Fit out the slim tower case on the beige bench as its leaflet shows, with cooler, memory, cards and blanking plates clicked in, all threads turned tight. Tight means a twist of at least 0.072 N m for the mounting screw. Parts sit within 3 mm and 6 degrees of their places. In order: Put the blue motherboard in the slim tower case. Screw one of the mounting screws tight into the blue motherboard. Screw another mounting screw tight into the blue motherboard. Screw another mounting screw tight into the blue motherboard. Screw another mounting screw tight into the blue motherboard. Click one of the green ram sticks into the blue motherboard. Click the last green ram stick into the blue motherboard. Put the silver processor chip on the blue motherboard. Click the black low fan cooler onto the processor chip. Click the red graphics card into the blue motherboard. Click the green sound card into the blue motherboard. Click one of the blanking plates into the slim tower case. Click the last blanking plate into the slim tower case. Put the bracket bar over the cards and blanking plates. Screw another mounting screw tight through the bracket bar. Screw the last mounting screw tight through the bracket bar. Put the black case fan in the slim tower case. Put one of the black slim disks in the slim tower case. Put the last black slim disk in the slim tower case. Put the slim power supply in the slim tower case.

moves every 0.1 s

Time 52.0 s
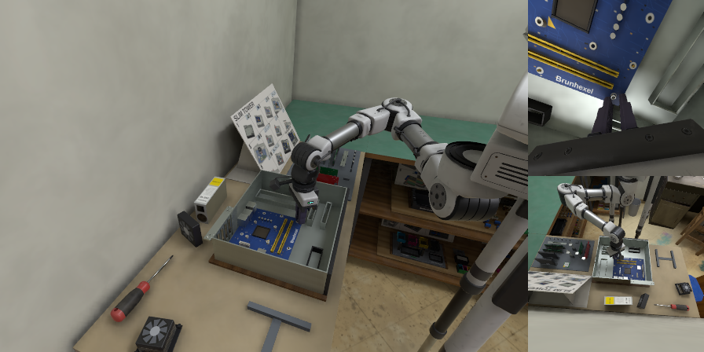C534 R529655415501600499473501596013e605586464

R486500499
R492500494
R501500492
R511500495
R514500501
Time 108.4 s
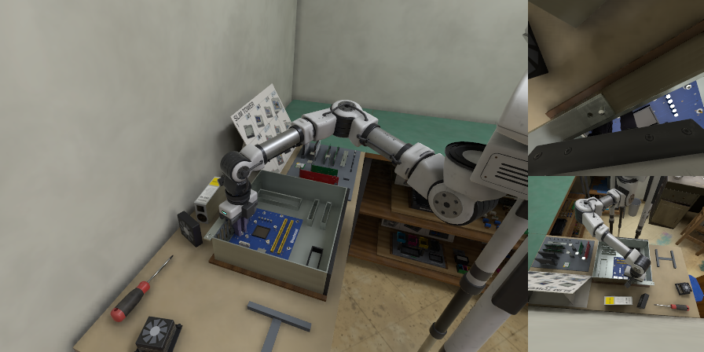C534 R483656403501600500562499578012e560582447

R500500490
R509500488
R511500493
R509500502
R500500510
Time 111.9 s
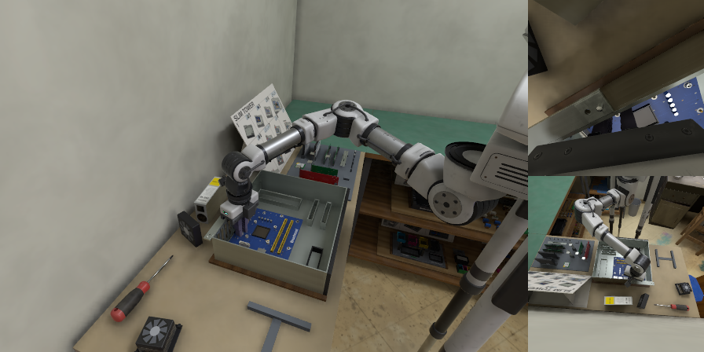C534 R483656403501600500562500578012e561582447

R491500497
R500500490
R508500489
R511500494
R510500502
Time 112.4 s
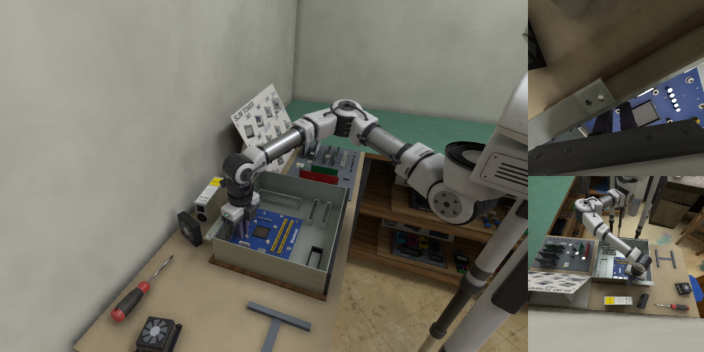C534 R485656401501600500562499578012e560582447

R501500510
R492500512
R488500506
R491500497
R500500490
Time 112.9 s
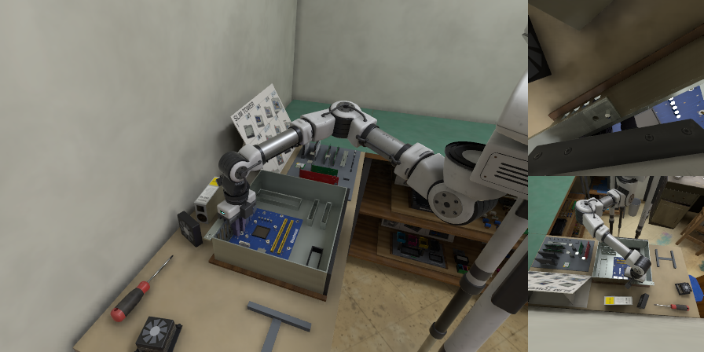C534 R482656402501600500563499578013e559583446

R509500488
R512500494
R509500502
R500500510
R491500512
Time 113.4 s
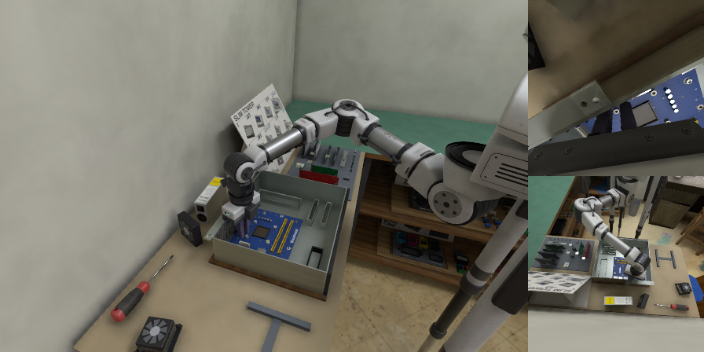C534 R485656402500600499562500578013e561582447

R488500507
R491500497
R500500489
R509500488
R512500494
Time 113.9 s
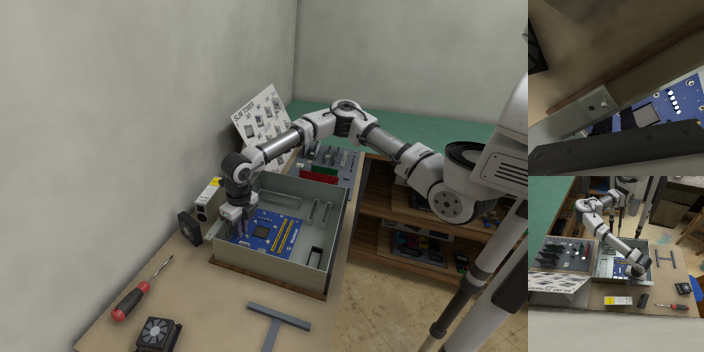C534 R485656401501600500563499578012e559582447

R509500503
R500500510
R491500512
R488500507
R491500497
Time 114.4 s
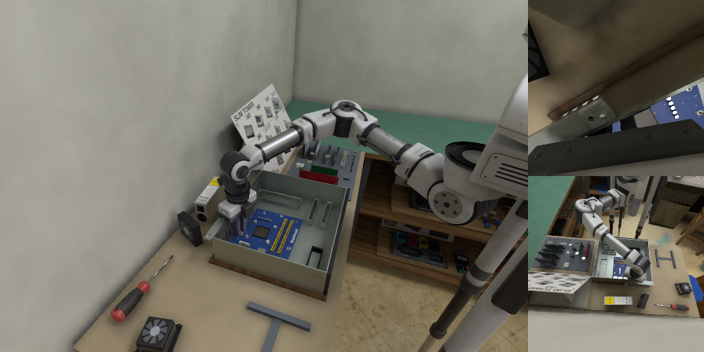C534 R482656403501600500562500578012e560582447

R500500489
R509500488
R512500494
R509500503
R500500510
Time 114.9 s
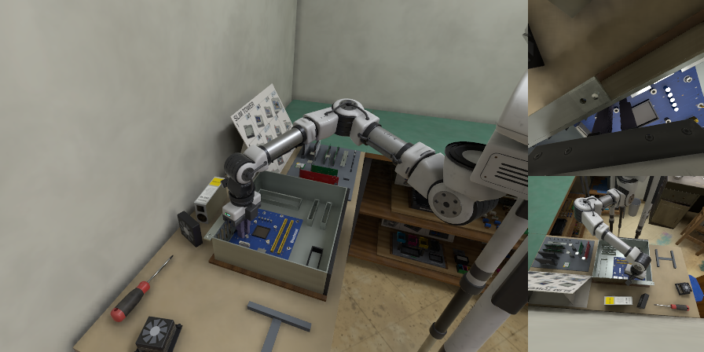C534 R486656401500600500562500578013e561581447

R492500512
R494500506
R500500497501504499500
R502500495501521499500
R501500497500537500500e500497499
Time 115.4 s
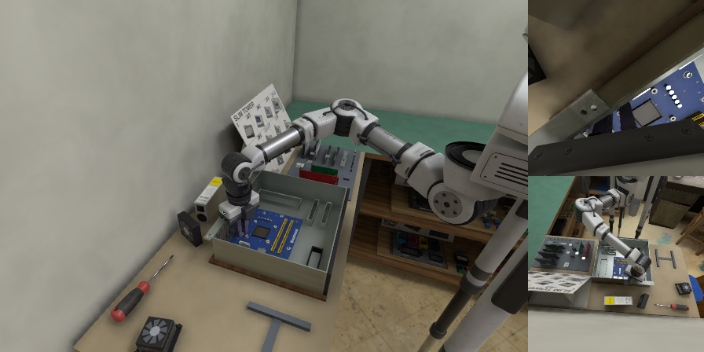C534 R484656402501600500577499564012e560581447

R500500500500530500500
hold
R500500500
hold
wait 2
R500500500500497501500
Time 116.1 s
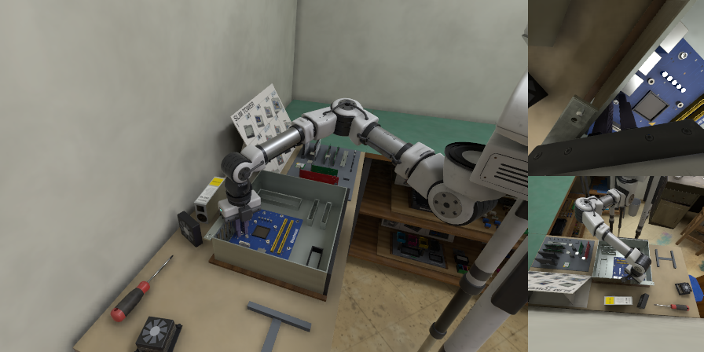C534 R484656401501600500587499549012e560581446

R500500500500479501500
R499500500500463500500
R495500500500470500500
R491500500500488500500
R498500496
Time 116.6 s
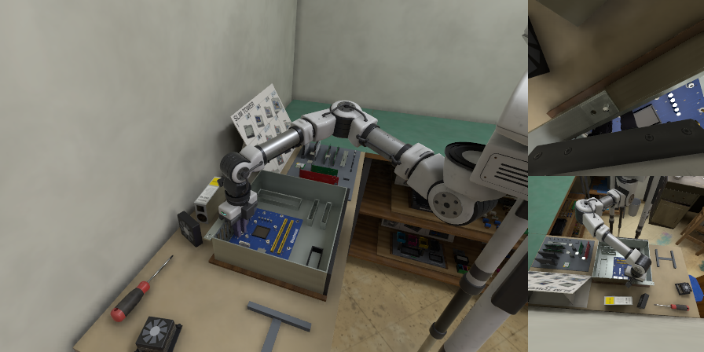C534 R483656402501600500562499578013e559583446

R506500490
R511500494
R509500502
R500500510
R491500512
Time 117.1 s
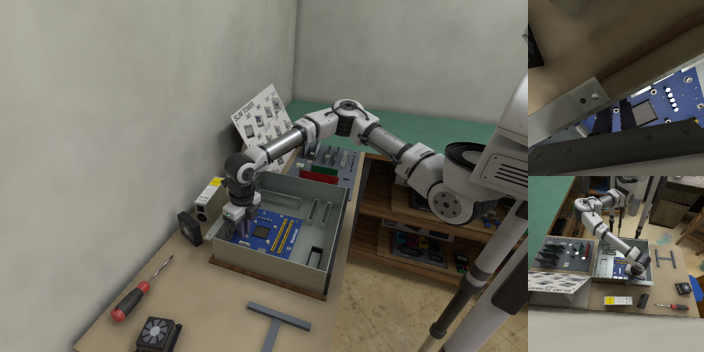C534 R485656401500600500562500579013e561582447

R489500506
R491500497
R500500490
R508500488
R511500493
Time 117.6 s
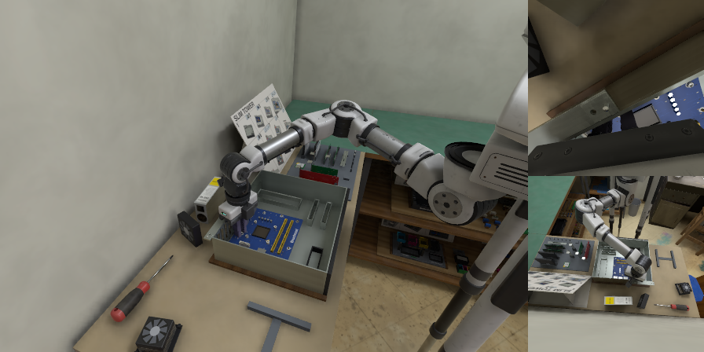C534 R484656401501600501563499578013e559582447

R509500502
R500500510
R491500512
R489500506
R491500497
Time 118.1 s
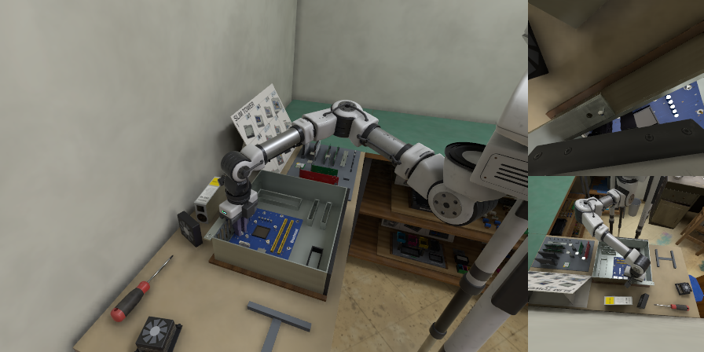C534 R483656403501600500562500578012e560582447

R500500490
R508500488
R511500493
R510500502
R501500510
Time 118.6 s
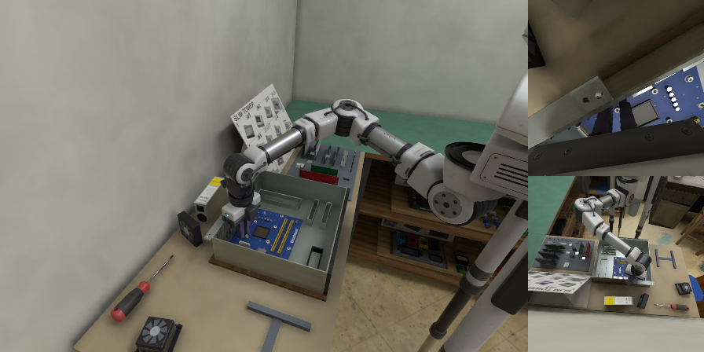C534 R486656401500600500562499578012e561582447

R491500512
R488500506
R491500497
R500500490
R508500488
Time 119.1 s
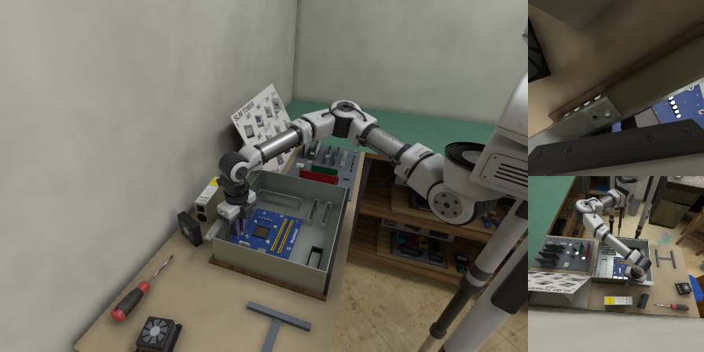C534 R483656402501600501563499578013e559582446

R511500493
R509500502
R500500510
R491500512
R489500506
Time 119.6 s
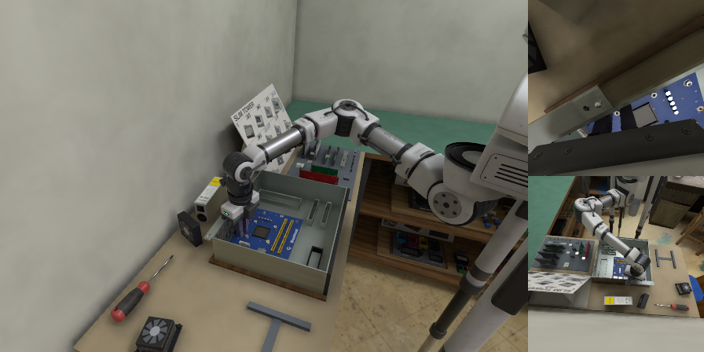C534 R484656402500600500562500578012e561582447

R491500497
R500500489
R509500488
R512500493
R509500502
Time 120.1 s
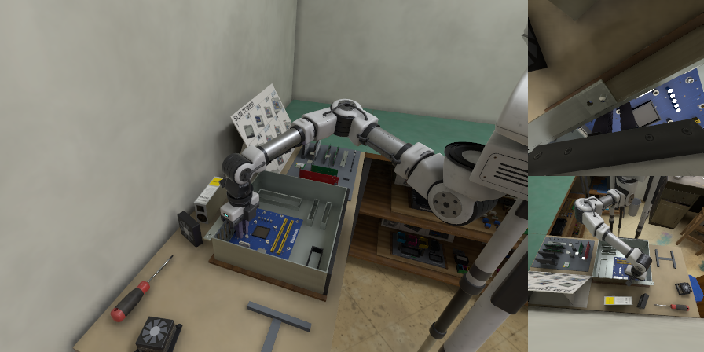C534 R485656400501600501563499578012e560581447

R500500510
R492500512
R494500506
R500500497500504500500
R502500495500521500500e498500499
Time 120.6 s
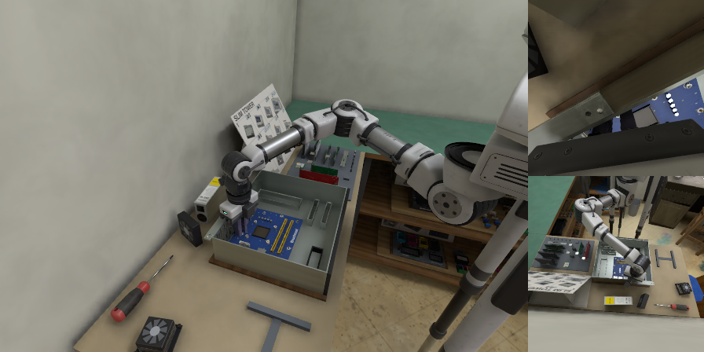C534 R484656402500600499564500577012e560582447

R501500497501537500500
R500500499501529499500
R500500500500512500500
hold
hold
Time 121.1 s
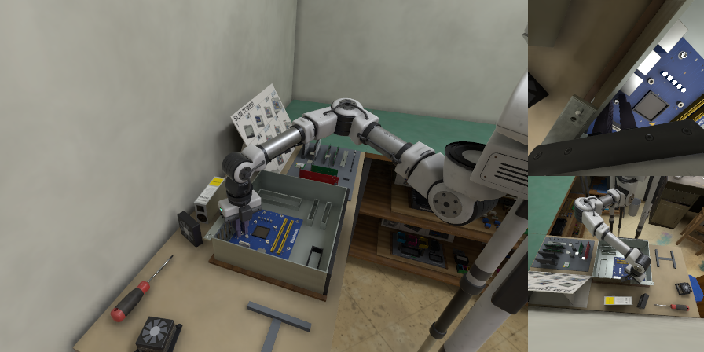C534 R484656401500600500587500549012e560581447

hold
R500501500500496499500
R500500500500478499500
R499500500500463500500
R495500501500471500500
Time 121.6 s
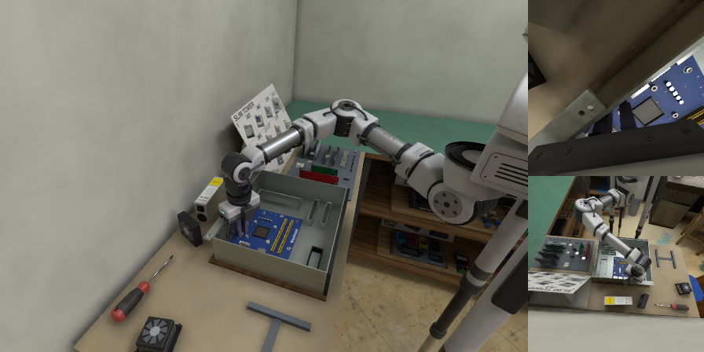C534 R484656401501600500575499566012e560582447

R492500501500488500500
R498500495
R506500490
R510500494
R509500502
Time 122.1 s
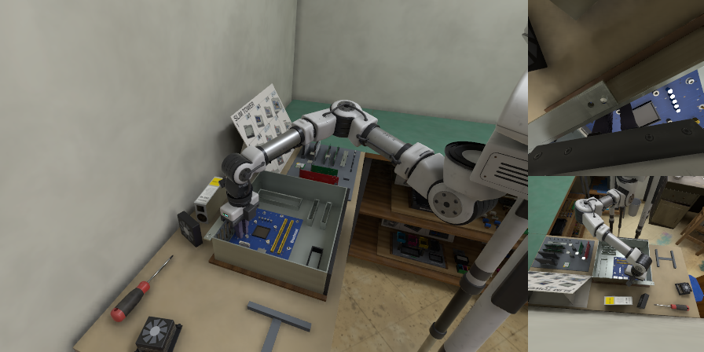C534 R485656400501600500562499578012e560582447

R501500510
R491500512
R488500506
R491500497
R501500490
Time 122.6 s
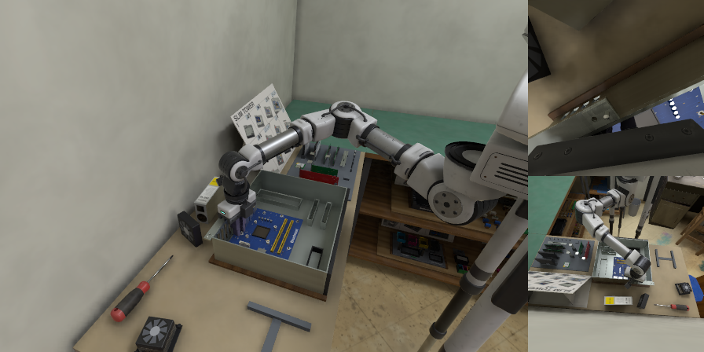C534 R482656402501600500562499578012e559583446

R509500488
R511500494
R509500503
R500500510
R492500512
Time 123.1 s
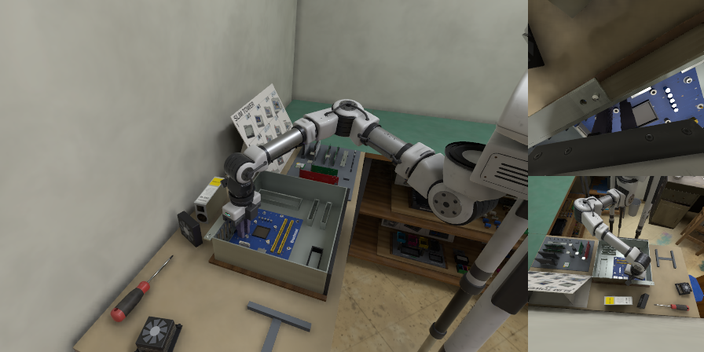C534 R485656401501600500562500579013e561582447

R489500506
R491500497
R500500490
R509500489
R512500494
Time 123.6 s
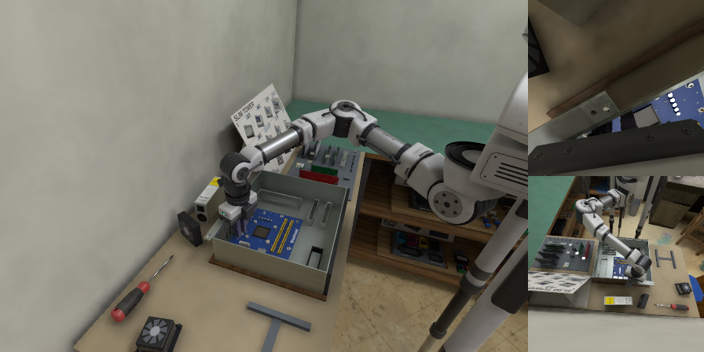C534 R484656401501600501562499578012e559582447

R509500503
R500500510
R491500512
R489500506
R491500498
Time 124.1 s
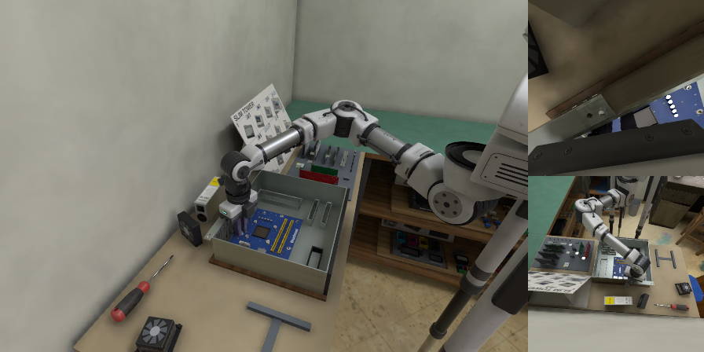C534 R483656403501600500562500578012e560582447

R500500490
R508500489
R511500494
R509500503
R500500510
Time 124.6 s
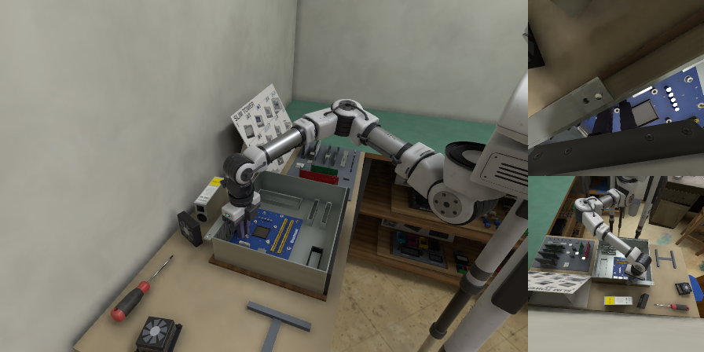C534 R486656401501600500562499578013e561582447

R492500512
R489500506
R491500498
R500500490
R508500489
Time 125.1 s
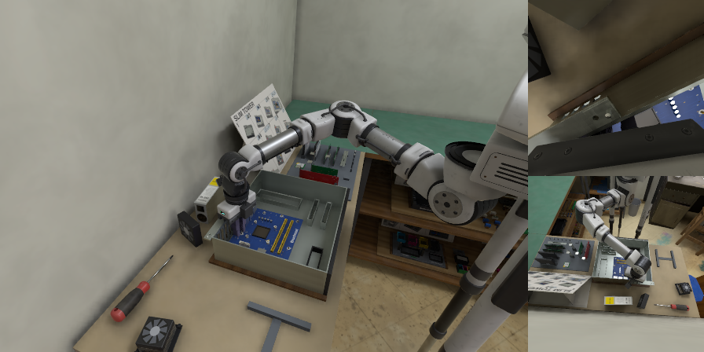C534 R483656402501600500563499578013e559582446

R511500494
R509500503
R500500510
R492500512
R494500506
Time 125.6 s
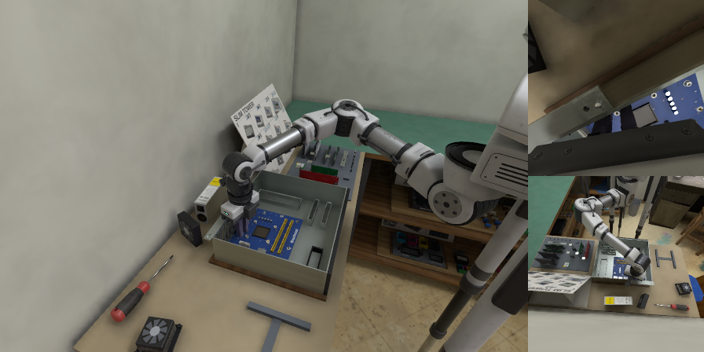C534 R484656402501600500562500578013e560582447

R500500497501504500500
R503500495501521500500
R502500497500537500500
R500500499500530500500
hold
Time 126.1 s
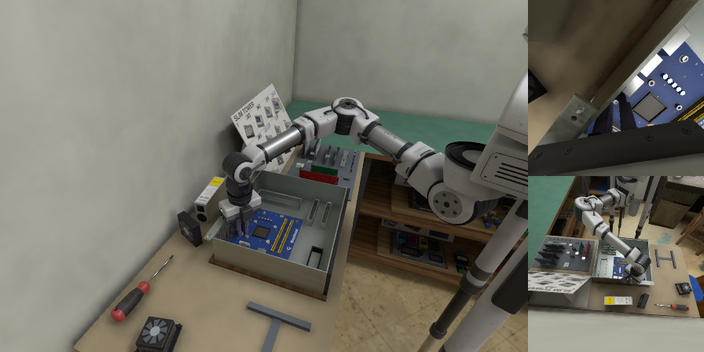C534 R484656401501600500586500550012e560580447

R500500500
hold
hold
hold
R500500500500497499500
R500500500500479499500
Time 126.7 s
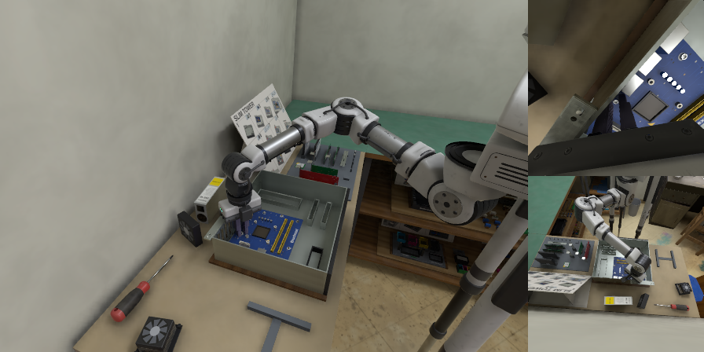C534 R484656401501600500585499553012e560580446

R499500500500463500500
R494501501500471500500
R491501500500488500500
R498500495
R506500491e504502503
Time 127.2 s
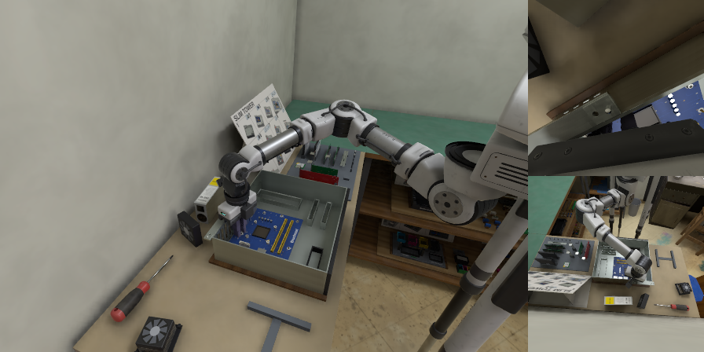C534 R483656402502600501562498578013e559582446

R511500494
R509500502
R500500510
R491500512
R488500506500501500500
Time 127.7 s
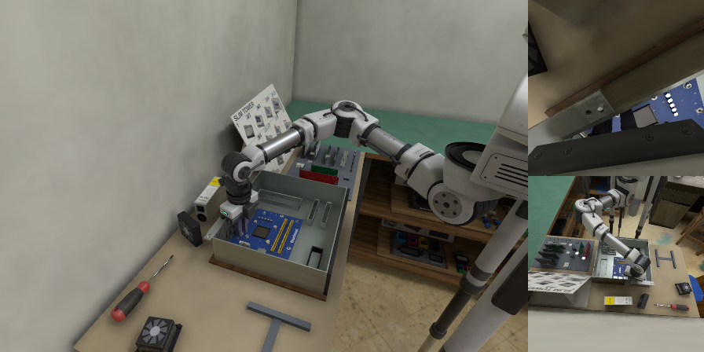C534 R483656403501600500562499579012e560583447

R491500497
R500500490
R509500488
R512500493
R509500502
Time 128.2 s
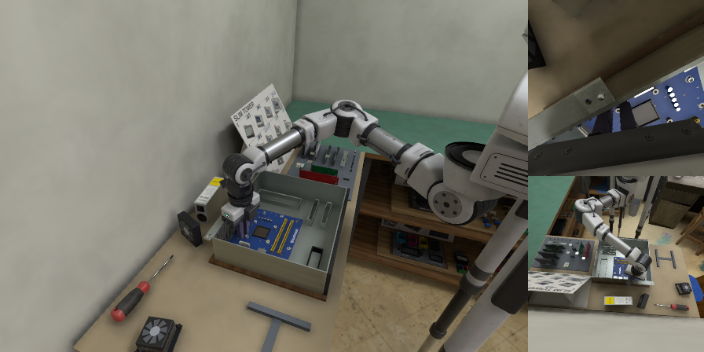C534 R486656400501600500562499578012e560582447

R500500511
R491500512
R488500506
R491500497
R500500490
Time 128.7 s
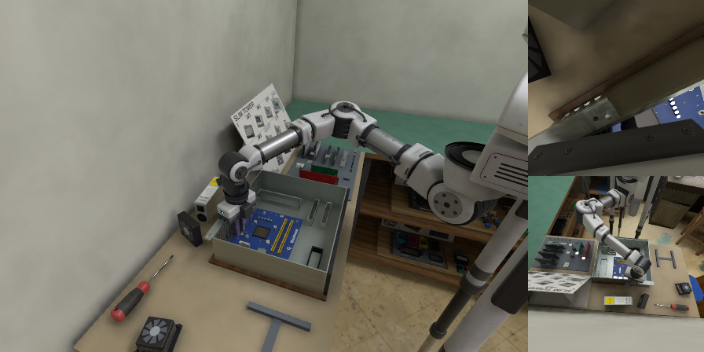C534 R482656402501600500563499578013e559583446

R509500488
R512500494
R509500503
R500500510
R491500512
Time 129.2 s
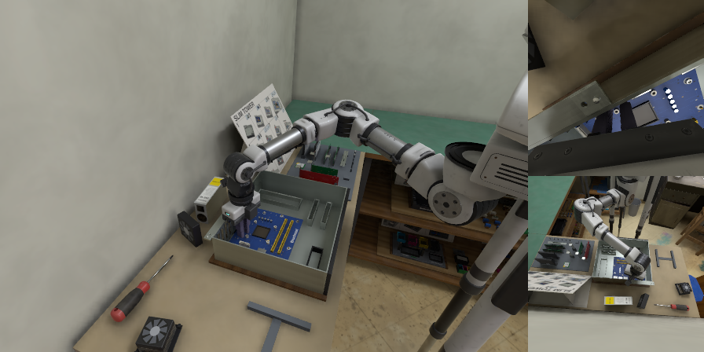C534 R485656402501600499562500578013e561582448

R488500506
R491501497
R500500490
R509500488
R512500494
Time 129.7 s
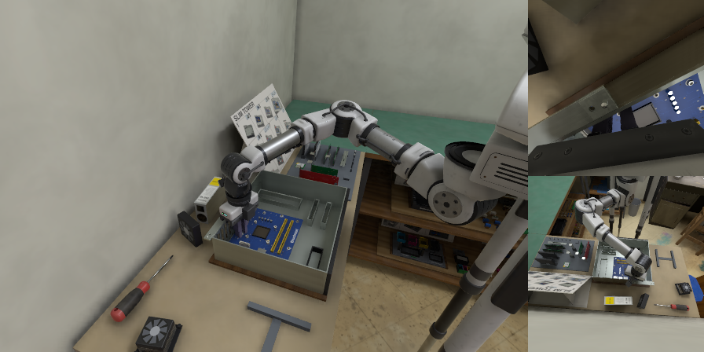C534 R485656401501600501563499578012e559582447

R510500502
R500500510
R491500512
R488500507
R491500498
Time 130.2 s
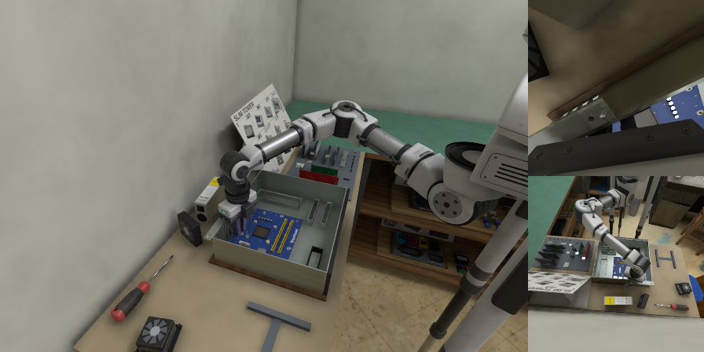C534 R482656403501600500562500578012e560583447

R500500489
R509500488
R511500494
R509500503
R500500510
